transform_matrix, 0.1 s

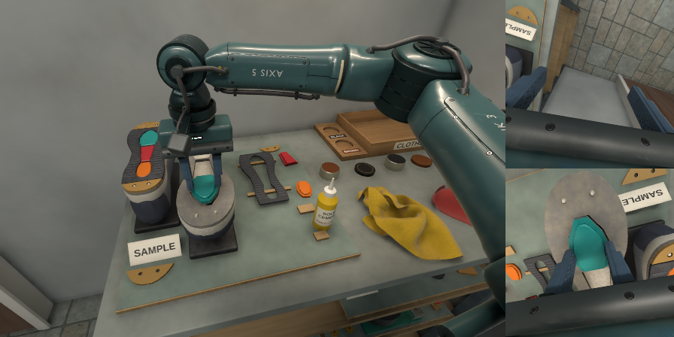R 469 -59 167, 0 0 -100, 13 99 0, 40. L 451 284 292, 0 0 -100, 0 100 0, 110. Base. Head -19 38. Camera 111 -29 469, 74 -26 -62, -33 -94 0
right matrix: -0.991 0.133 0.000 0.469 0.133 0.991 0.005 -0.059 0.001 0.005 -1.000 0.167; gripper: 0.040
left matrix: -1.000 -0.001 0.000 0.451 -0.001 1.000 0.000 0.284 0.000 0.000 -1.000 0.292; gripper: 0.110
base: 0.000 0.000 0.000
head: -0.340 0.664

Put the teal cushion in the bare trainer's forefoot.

right matrix: -0.991 0.133 -0.001 0.469 0.133 0.991 0.005 -0.059 0.002 0.005 -1.000 0.163; gripper: 0.036
